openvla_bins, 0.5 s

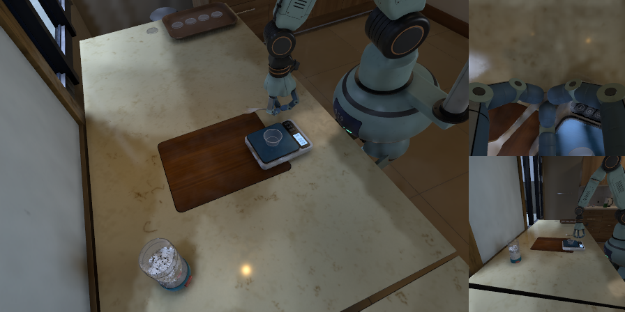R 150 -152 877, 14 59 79, 36 72 -60, 7, tips 0 -12 132, 9 5 132, -10 6 132. Camera 659, -8 -60 -79

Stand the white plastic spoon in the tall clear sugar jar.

99 135 65 95 169 144 7 128 128 128 128 128 128 128 128 128
